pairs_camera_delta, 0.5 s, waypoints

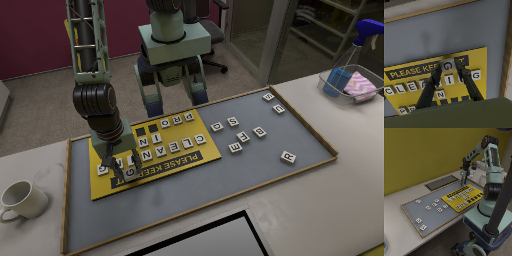R -192 129 650, 3 67 74, -92 31 -25, 41. Base. Camera 1400, -4 -67 -74

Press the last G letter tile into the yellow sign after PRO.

position x=+18 y=-87 z=+76 rotation rx=-0.8 ry=-29.2 rz=-33.0 grip=-11 | base forward=+0 left=+0 turn_left=+0.0
